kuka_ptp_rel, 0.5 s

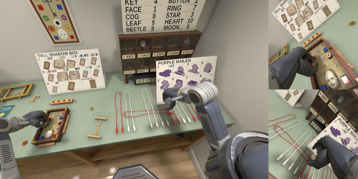R joints 71 36 -64 128 38 -98 12, 409 -247 144, 0 0 -100, 99 14 0, 24, tips 15 19 124, 15 74 125, 7 43 74, -10 40 66, -21 39 59. L joints 80 33 -50 91 42 -77 -24, 460 452 38, 1 -1 -100, -100 1 -1, 7, tips 15 -31 124, 15 -63 125, 7 -45 63, -10 -43 56, -22 -41 51. Torso joints 559. Base. Camera 111 -13 619, 67 -11 -73, -17 -99 0

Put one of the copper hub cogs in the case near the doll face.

R: GRIP(24.1)
L: PTP_REL {A1 0.01, A2 0.06, A3 0.04, A4 -0.04, A5 0.07, A6 -0.04, A7 -0.04}
L: GRIP(11.1)
L: SET_thumb({thumb_x -0.4, thumb_y 2.4, thumb_z 0.1})
L: SET_index({index_x 0.0, index_y -1.4, index_z 0.1})
L: SET_middle({middle_x -0.5, middle_y 0.2, middle_z 6.5})
L: SET_ring({ring_x 0.3, ring_y 0.1, ring_z 4.0})
L: SET_little({little_x -0.2, little_y 1.2, little_z 3.0})
